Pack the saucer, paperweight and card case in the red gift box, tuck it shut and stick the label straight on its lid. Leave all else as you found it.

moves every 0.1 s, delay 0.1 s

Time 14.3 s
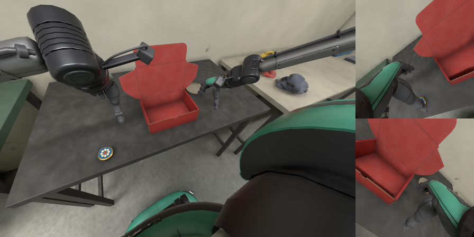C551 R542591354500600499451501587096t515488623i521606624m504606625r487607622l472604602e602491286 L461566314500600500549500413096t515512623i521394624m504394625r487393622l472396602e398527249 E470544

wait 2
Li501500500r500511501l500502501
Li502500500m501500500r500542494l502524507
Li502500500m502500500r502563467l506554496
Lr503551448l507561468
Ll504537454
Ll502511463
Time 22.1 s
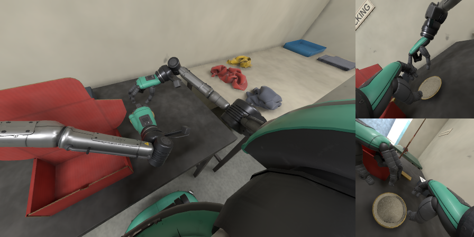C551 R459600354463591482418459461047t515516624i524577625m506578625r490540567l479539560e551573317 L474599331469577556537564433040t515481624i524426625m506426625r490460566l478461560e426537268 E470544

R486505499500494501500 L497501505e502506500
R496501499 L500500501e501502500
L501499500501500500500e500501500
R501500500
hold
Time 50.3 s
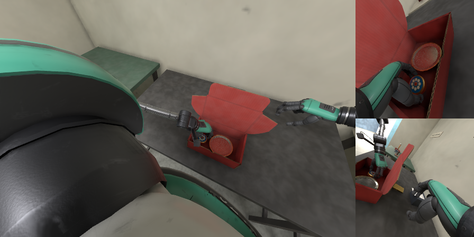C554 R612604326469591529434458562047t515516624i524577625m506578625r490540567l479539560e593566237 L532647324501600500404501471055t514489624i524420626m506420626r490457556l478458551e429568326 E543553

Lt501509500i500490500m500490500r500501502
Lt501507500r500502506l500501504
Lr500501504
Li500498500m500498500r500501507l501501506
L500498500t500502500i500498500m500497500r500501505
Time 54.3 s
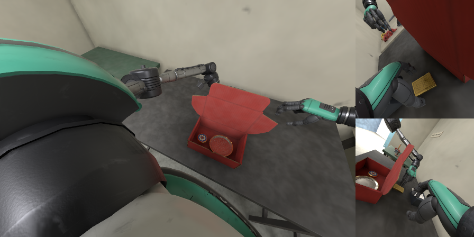C554 R612604326469591529434458562047t515516624i524577625m506578625r490540567l479539560e593566237 L559632364500600500420500561077t515499624i524408626m506407626r490460566l479461559e476565335 E543553

hold
hold
hold
hold
L500513499500501500500
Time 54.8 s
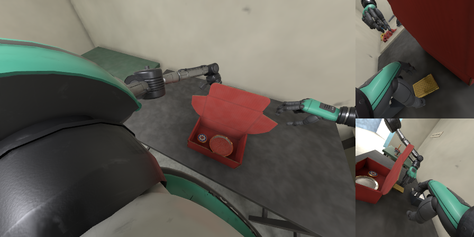C554 R612604326469591529434458562047t515516624i524577625m506578625r490540567l479539560e593566237 L559632364500600500421500561077t515499624i524408626m506407626r490460566l479461559e477565335 E543553

L500526500
L500528500500501500500
L500523500
L500518500
L500514500
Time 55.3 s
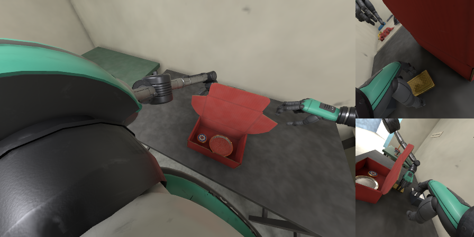C554 R612604326469591529434458562047t515516624i524577625m506578625r490540567l479539560e593566237 L559645364500600499421501562077t515499624i524408626m506407626r490460566l479461559e485568330 E543553

L500508500
hold
hold
hold
Lt500498500i500502500m500502500
Lt500492500i500508500m500508500
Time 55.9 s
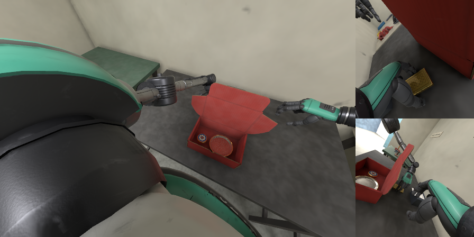C554 R612604326469591529434458562047t515516624i524577625m506578625r490540567l479539560e593566237 L559647364500600500421501562076t515499624i524408626m506408626r490460566l479461559e487568329 E543553

Lt500488500i500511500m500512500
Lt500489500i500511500m500512500
Lt500489500i500498500m500512500
Lt500501500i499500500m500501500
Lt501492499i499504499m500503498r500500499l500500499
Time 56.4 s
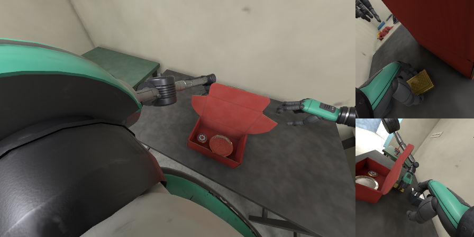C554 R612604326469591529434458562047t515516624i524577625m506578625r490540567l479539560e593566237 L559647364500600500421501562057t515489625i524416626m506419626r490460566l479461559e487568329 E543553

Lt501483498i499510499m500507497r500500497l500500497
L500497500t501478497i500511499m500510497
L501485500r500500497
L500471500t501478497i499512499m500512498r500500497l501499498
L497459501l501499498e473487515
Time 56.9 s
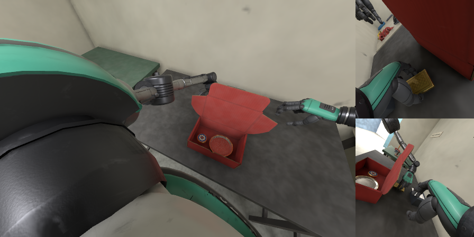C554 R612604326469591529434458562047t515516624i524577625m506578625r490540567l479539560e592566237 L559641364500600500421500562053t515488624i524420625m506420625r490460562l479461556e482567332 E543553

L493452503500499501500r500500497l501499498
L487450506499498503500t501477496r500500497l500500498
L481451508498497504500
L475453510498496504500r500499497l500500498
L470455510498495504500
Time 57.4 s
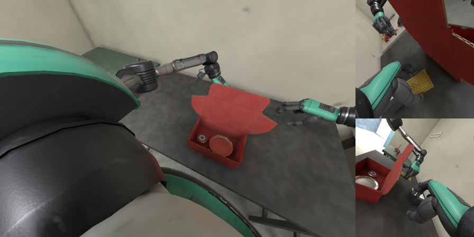C554 R612604326469591529434458562047t515516624i524577625m506578625r490540567l479539560e593566237 L551615368495600499419497558053t515488624i523420625m507420625r490460558l479460553e467558339 E543553

L466458508498494504500
L464460506499493504500r499499499l500499499e466481505
L462462503499493504500e463480502
L460463500499492503500
L458466496499491503500t502477496r500498499l500499499
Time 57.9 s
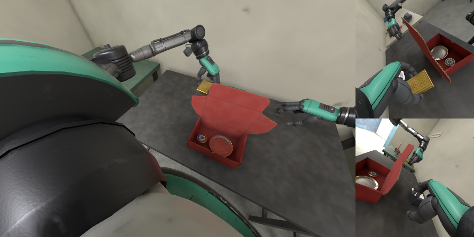C554 R612604326469591529434458562047t515516624i524577625m506578625r490540567l479539560e593566237 L531594371489599497412492547053t515488624i523420625m507420625r490458556l478459551e447549341 E543553

L456469491500490502500
L456473484501489501500
L458478476502488500500
L465487465503487499500
L474496456504488498500
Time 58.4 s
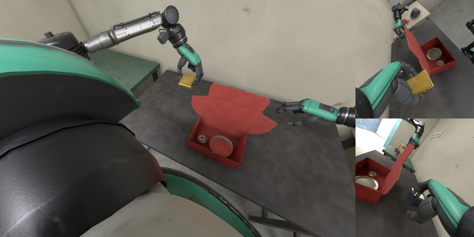C554 R612604326469591529434458562047t515516624i524577625m506578625r490540567l479539560e593566237 L508581361489599498404490527053t515487624i523420625m507420625r490457556l478458551e419536330 E543553

L490509452505490497500
L506519452505492497500
L519525456503495497500
L528528462502497497500
L533529467502498497500
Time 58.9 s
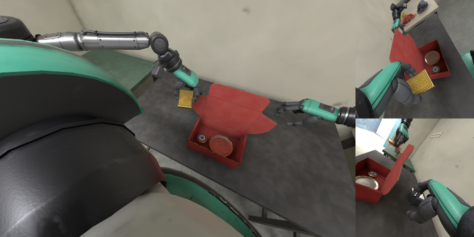C554 R612604326469591529434458562047t515516624i524577625m506578625r490540567l479539560e593566237 L512592337494600505401493513053t515487624i523420625m507420625r490457556l478458551e410530323 E543553

L535528470501498497500
L537528473
L539528475499499498500e534536520
L540528477499499498500
L540527480499500498500
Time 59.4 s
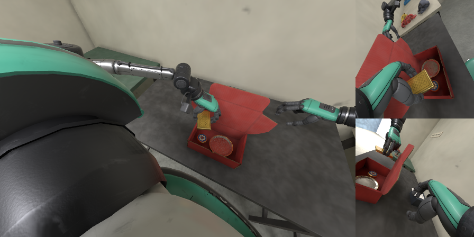C554 R612604326469591529433458562047t515516624i524577625m506578625r490540567l479539560e593566237 L533607322497600504401497510053t515487624i523420625m507420625r490457556l478458551e426548333 E543553

L536524483499500498500
L530520487499500499500
L525516489499500499500
L522514491499499499500
L522513492499499499500
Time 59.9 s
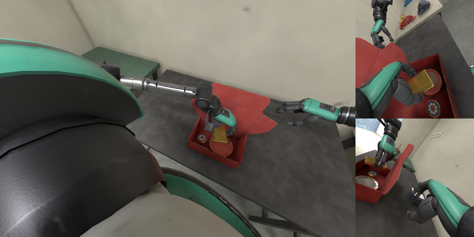C554 R612603326469591529434458562047t515516624i524577625m506578625r490540567l479539560e593566237 L549617314499600502400499510053t515487624i523420625m507420625r490457556l478458551e442561335 E543553

L520512492498500499500
L512507495
hold
hold
hold
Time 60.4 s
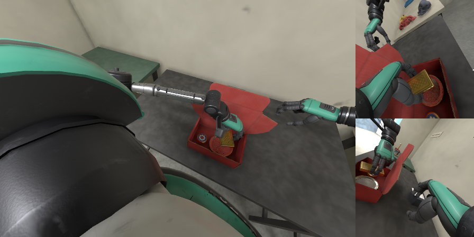C554 R612604326469591529434458562047t515516624i524577625m506578625r490540567l479539560e593566237 L555621312500600500400500510053t515487624i523420625m507420625r490457556l478458551e448565335 E543553

hold
L500515500
L500530500
L500536500
L500534501
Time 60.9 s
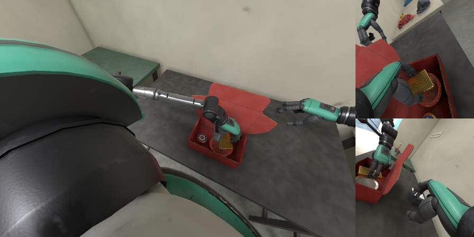C554 R612604326469591529434458562047t515516624i524577625m506578625r490540567l479539560e593566237 L555631312500600500400500510053t515487624i523420625m507420625r490457556l478458550e448569333 E543553

L499527500e503507496
L499519500e502504497
L500514501e502504497
L500513500e501504497
Le501503499
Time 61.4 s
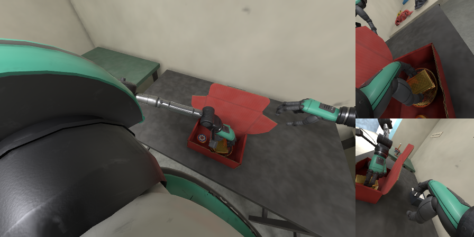C554 R612604326469591529434458562047t515516624i524577625m506578625r490540567l479539560e593566237 L555643312500600500400500510053t515487624i523420625m507420625r490457556l478458550e450573331 E543553

L500502500
L499500500
hold
Lt500483498i500508499m499509498
L500501500t500494500i500503500m500503500
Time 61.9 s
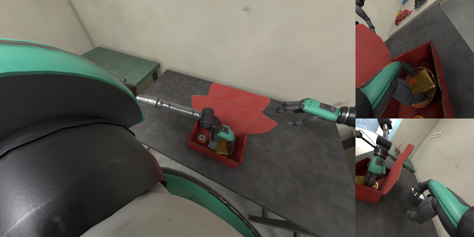C554 R612604326469591529434458562047t515516624i524577625m506578625r490540567l479539560e593566237 L554643312500600500400500510053t515487624i523420625m506420625r490457556l478458550e450573331 E543553

Lt500501500i500499500m500499500
Lt500501500i500499500
Lt500502500i500498500m500498500
Lt500502500i500498500m500498500
Lt500505500i500495500m500495500r500501501l500501501
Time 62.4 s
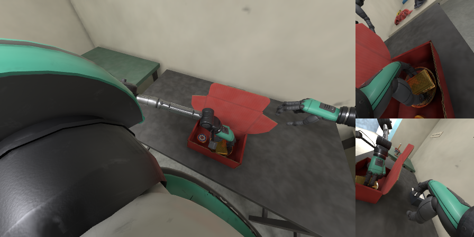C554 R612604326469591529434458562047t515516624i524577625m506578625r490540567l479539560e593566237 L555644312500600500400500510058t515490625i524417626m506417626r490457556l478458550e450573331 E543553

Lt500507500i500493500m500492500r500501502l501503503
Li500494500r500502506l500501504
Lt500499500i500500499m500501500r500502509l501502508
R503499493498503502500t500502500i500499500m500499500r500500499 L500488500t500492500i500508500m500509500
R508498483494509504500t500508499i500497500m500496499r500500498l500500498 L500471500t500488500i500512500m500512500
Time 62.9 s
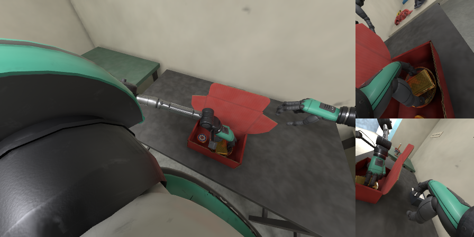C554 R613603325469591528435458563047t515516624i524577625m506578625r490540566l479539560e593567236 L554642312500600500400500510065t515493625i524414625m506414626r490460565l479461558e449572331 E543553

R510497476492512506500t500503500i500499500m500499500r500500499l500500499 L501459499t500489500i500506501m500506500
R510496473491513507500t500508499i500496500m500496499r500500498l500500499 L501456499t500497500i500505500m500505500
R510496474492513507500t500497500i500501500m500501500r500500501l500500501 L495463499498497499500t500497500i500503500
R510497475492513507500 L486475499493492498500m500503499
R510497475492513508500t500495501m500502501 L480486499490489498500t501490498i500506499m500506498r500500498l500499498
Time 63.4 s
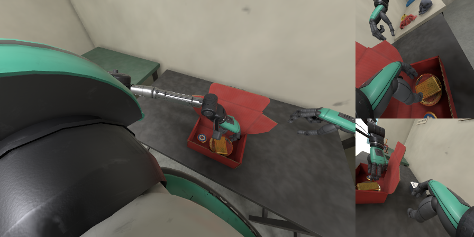C554 R618602312464590522458463583041t515520624i524576625m506576625r490540566l479539559e593578221 L552622312502600496400502504046t515484625i524423626m506423626r490460566l479461560e443565334 E543553

R510496475493513508500 L480492500489488498500t500499500i500501500m500502500r500500501l500499500
R510496475494513508500 L482494501489488498500i500499500m500499500r500500501
R511497475494513509500 L484495501489488497500m500497501l500500501
R511498476495513509500 L485496500489488497500
R510497476495514509500 L486496500489488497500
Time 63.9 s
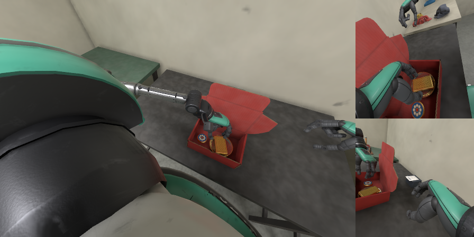C554 R623600298455586522486469594044t515517625i524576625m506577625r490540566l479539560e593584209 L543619312510597477402506480044t515482625i524424625m506424625r490460566l479461559e430559331 E543553

R510497476495514509500 L487496500489489497500
R510497476496513509500 L488496500488489497500
R509498475496513509500 L489496499488489496500
R509498476496513509500 L490496499488490496500
R507498483498510507500 L493497499491493497500
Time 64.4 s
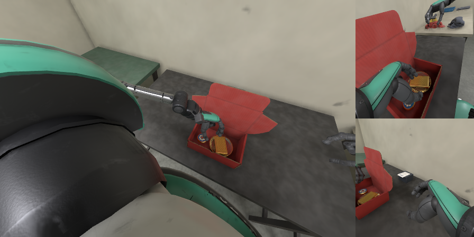C554 R628599285447580528516477596044t515517625i524576625m506577625r490540566l479539560e590588197 L537616311523588459409505460044t515482625i524424625m506423625r490460566l478461559e421552329 E543553

R503499492
hold
hold
hold
B498499505
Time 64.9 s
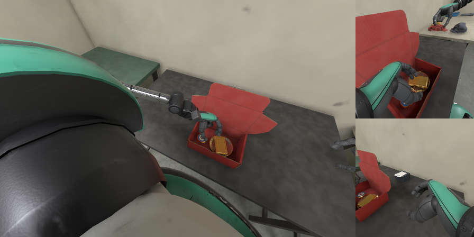C554 R629598283446578530520477595044t515517625i524576625m506577625r490540566l479539560e589588195 L536616311525587457410505457044t515482625i524424625m506423625r490460566l478461559e420551328 E543553

B493497520
B486495538
B480493552
L498498497500500499500 B478492558
B479492558
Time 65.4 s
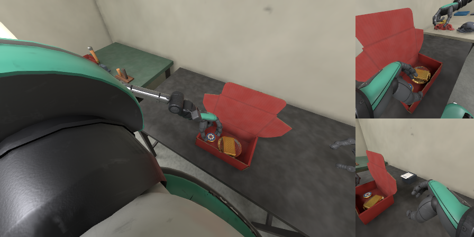C554 R629598283446579530520477595044t515517625i524576625m506577625r490540566l479539560e590588195 L536616311525586457410505457044t515482625i524424625m506423625r490460566l478461559e421551328 E543553

L500500500 B482493549
B487495534
B495498516
hold
hold
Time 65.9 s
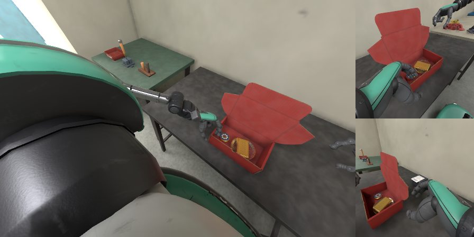C554 R629598283446579530520477595044t515517625i524576625m506577625r490540566l479539560e590588196 L536616311525586457410505457044t515482625i524424625m506423625r490460566l478461559e420551329 E543553

hold
hold
hold
R499500503500505504500 L498487518497495499500
R499501508501511509500 L497476538494489497500
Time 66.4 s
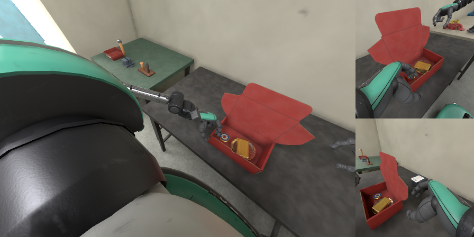C554 R629598284445577531523478595044t515517625i524576625m506577625r490540566l479539560e589589195 L536614314527586456411505455044t515482625i524424625m506423625r490460566l478461559e420550329 E543553

R499502509501513511500 L499472546493486495500
R498502508501514510500 L502474546492486494500
R497501507501514509500 L506476545492486492500
R497501507502514509500 L509478546493486491500
R496501507502514509500 L511480546493487490500
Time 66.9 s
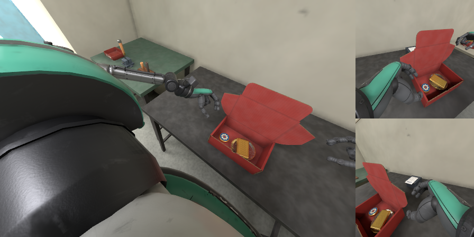C554 R628599289442565548550482585044t515517625i524576625m506577625r490540566l479539560e582594194 L539600338549574454426506433044t515482625i524424625m506423625r490460566l478461559e417543328 E543553

R496502506502513509500 L513483546493488489500
R496502506503513509500 L514490545492489489500
R495502506503514509500 L515497540492490488500
R494502505503514508500 L516509528493492489500
R494501503503513507500 L514519517494495490500
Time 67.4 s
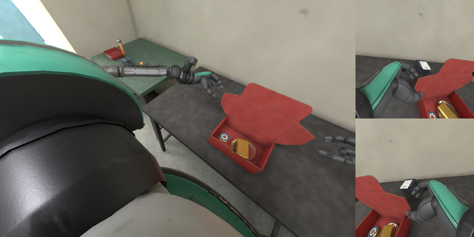C554 R625599293446553566572489568044t515517625i524576625m506577625r490540566l479539560e571600193 L548596360571555455442509419044t515482625i524424625m506423625r490460566l478461559e423553330 E543553

R496500502502508505500 L508515507496497494500
R499500501501503502500 L502506502
hold
hold
L500500499 E498500
